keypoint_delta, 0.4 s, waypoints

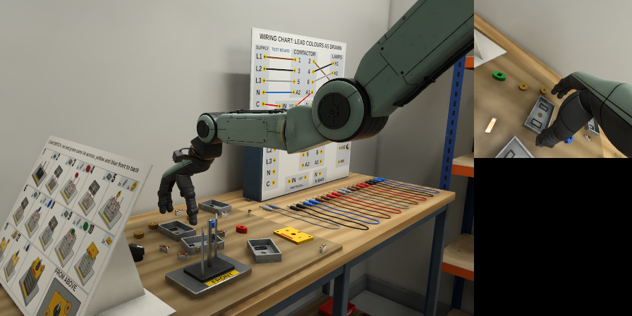R -144 329 955, 0 100 0, -68 0 74, 100, tips 20 -4 149, 30 116 150, 8 116 150, -13 48 80. Base. Camera 399, 0 19 98, 100 -2 0

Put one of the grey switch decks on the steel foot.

R500541501502499498496499504t500500500i501500500m500500500r500500500
